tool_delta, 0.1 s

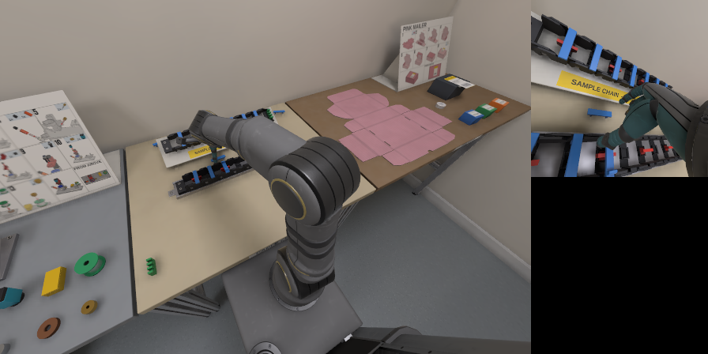R -166 459 476, -11 99 1, 7 0 100, 47, tips 12 -1 105, 13 80 105, 6 37 62. Base. Head -27 52. Camera 1375, 0 78 62, 100 0 0

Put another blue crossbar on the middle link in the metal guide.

R505508500495495541501t500500500m500500500 B500500500
